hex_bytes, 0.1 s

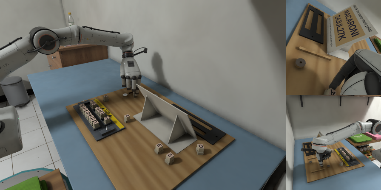R -42 470 864, 0 100 0, 24 0 -97, 8, tips 22 45 177, 22 86 179, 9 62 105, -14 57 93, -30 56 85. Base. Camera 511, 0 49 87, 100 0 0

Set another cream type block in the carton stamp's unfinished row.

8008037F5800800800FFF7FD80E8018007E8801800800800800800800800800800800800800
